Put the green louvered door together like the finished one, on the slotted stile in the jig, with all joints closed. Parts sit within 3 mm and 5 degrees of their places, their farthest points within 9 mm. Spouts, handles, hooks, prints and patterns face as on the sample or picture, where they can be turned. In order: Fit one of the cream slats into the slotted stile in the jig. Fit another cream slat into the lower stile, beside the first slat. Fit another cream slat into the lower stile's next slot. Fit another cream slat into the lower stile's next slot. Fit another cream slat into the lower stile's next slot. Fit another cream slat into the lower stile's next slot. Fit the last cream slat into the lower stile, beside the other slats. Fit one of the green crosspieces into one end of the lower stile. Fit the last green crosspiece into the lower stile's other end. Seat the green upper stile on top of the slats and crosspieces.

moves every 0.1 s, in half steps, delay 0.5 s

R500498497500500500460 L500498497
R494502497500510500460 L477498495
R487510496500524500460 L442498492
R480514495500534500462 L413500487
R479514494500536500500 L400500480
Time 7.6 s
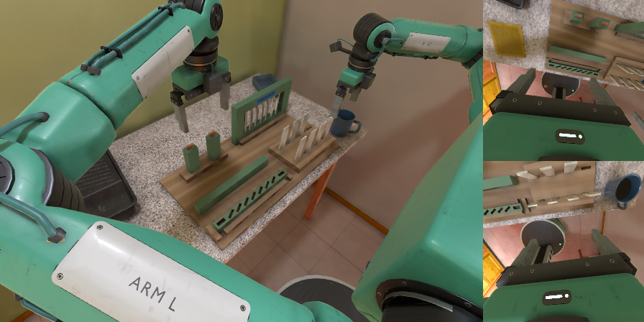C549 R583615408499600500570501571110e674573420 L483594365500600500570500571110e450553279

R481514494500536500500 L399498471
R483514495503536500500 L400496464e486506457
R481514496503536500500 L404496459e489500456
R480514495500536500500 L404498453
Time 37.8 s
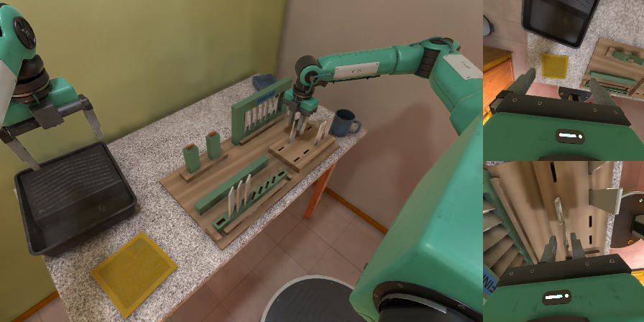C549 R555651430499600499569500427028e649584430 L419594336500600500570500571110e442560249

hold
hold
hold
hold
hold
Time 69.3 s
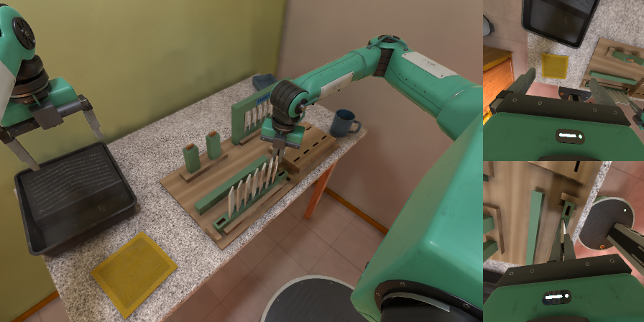C549 R533643379500600500594500467004e610584430 L419594336500600500570500571110e442559249

hold
hold
R503508500
R503502500500500500512
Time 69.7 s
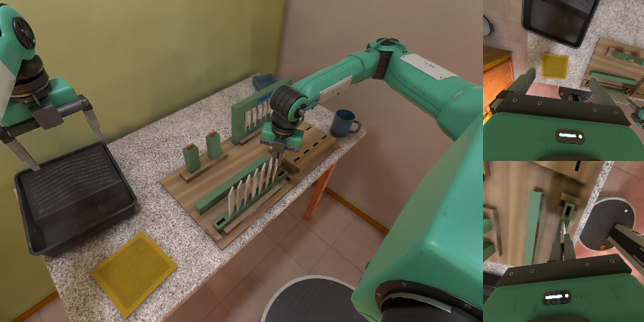C549 R533646380500600500594500467004e611586430 L419594336500600500570500571110e442559249

hold
hold
hold
R503492497
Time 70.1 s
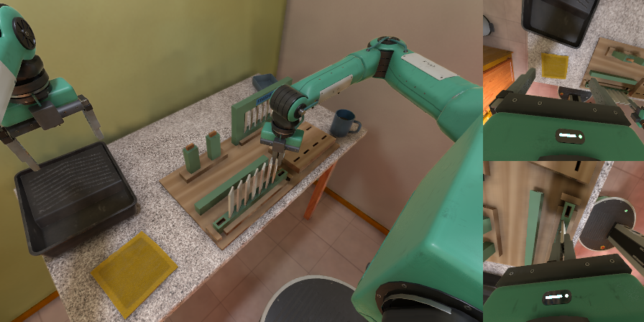C549 R533646380500600500594500467004e610585430 L419594336500600500570500571110e442559249

R501468499
R499444501500500500534
R489438506500502500500
R476446513500506500500
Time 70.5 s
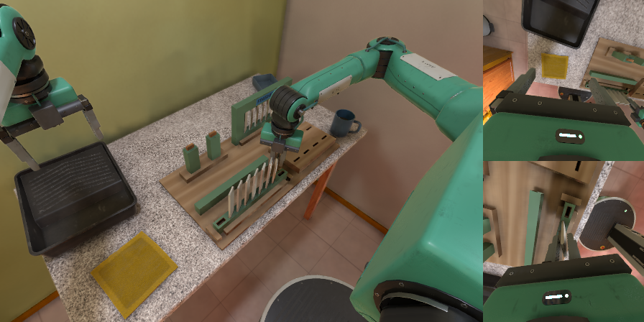C549 R533647380500600500594500467016e611585430 L419594336500600500570500571110e442559249

R449468528500514500500
R425490542500522500500
R417502548500524500500
R414504548500524500500e441498483
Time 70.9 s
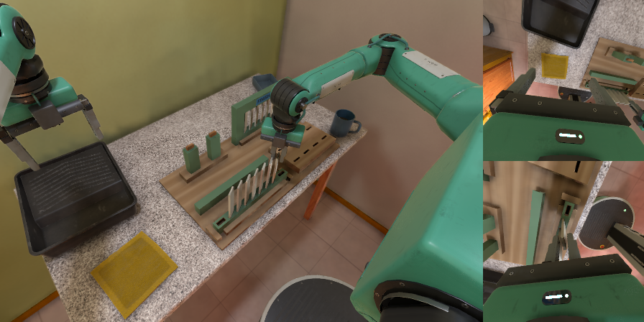C549 R532641380500600500594500467020e610582430 L419594336500600500570500571110e442559249

R414504548501522501500
R414504548501522501500
R414506548501524501500
R415506549500524503500
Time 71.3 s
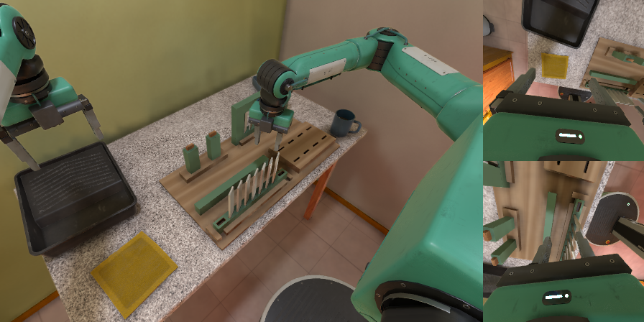C549 R522633386500600500590500457050e604579429 L419594336500600500570500571110e442559249

R422510545500522503500
R433516539501520501500
R453530527501514501500
R475546515
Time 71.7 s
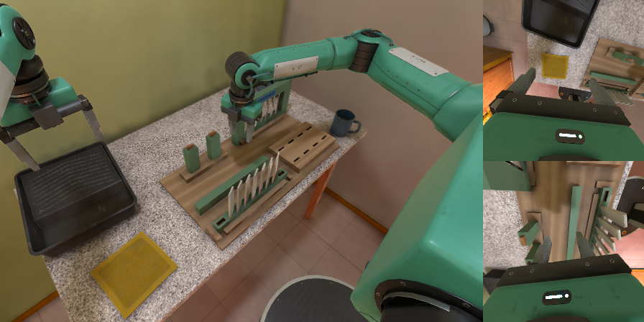C549 R505634396501600500583499444050e591579425 L419594336500600500570500571110e442559248

R493554507
R500554503
R503550500
R501540499
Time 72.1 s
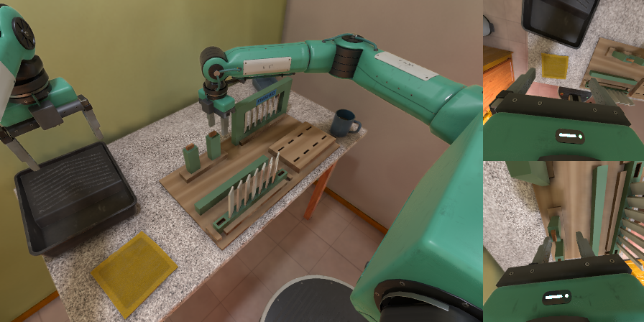C549 R485637407501600499570499429050e577580419 L419594336500600500570500571110e442559248

R501522499
R503504500
hold
hold
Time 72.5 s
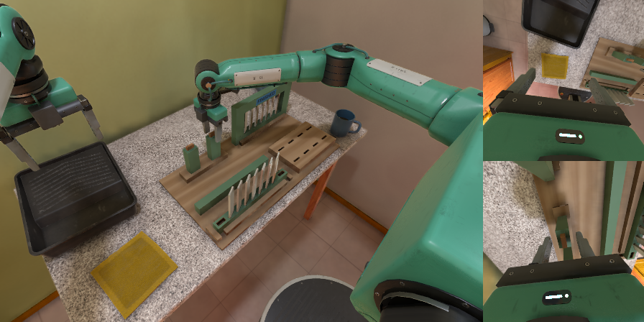C549 R481648409500600499569499427050e574586416 L419594336500600500570500571110e442559248

hold
hold
R503498500500500500460
R503498500500500500460
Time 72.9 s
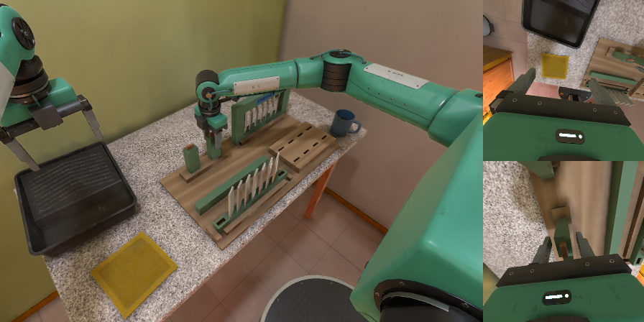C549 R481654409500600499569499427050e574589416 L419594336500600500570500571110e442559248

R503498500500500500460
R503498500500500500474
hold
hold
R504482498
